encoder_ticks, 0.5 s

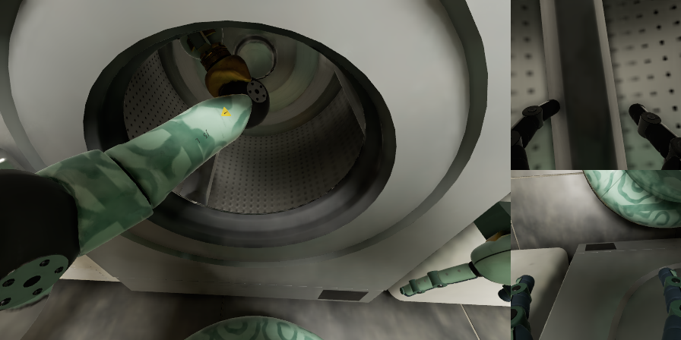R joints 14 69 -53 139 28 -75 -22, 213 -200 398, -1 0 -100, 0 100 0, 83, tips 0 -50 96, 0 49 97. L joints 34 4 -36 83 -122 -85 51, 485 127 613, 48 56 67, -19 81 -55, 48, tips 0 29 96, 0 -30 96. Torso joints 20. Head 3 46. Camera 130 3 653, 69 3 -72, 5 -100 0
2208,2831,1447,3634,2370,1194,1797,83,0,-50,96,0,49,97,2436,2090,1643,2996,658,1082,2626,48,0,29,96,0,-30,96,20,2078,2569

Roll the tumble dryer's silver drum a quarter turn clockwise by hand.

2208,2832,1447,3634,2370,1195,1797,83,0,-49,96,0,49,97,2407,2112,1627,3020,694,1166,2598,83,0,50,96,0,-51,96,20,2078,2569
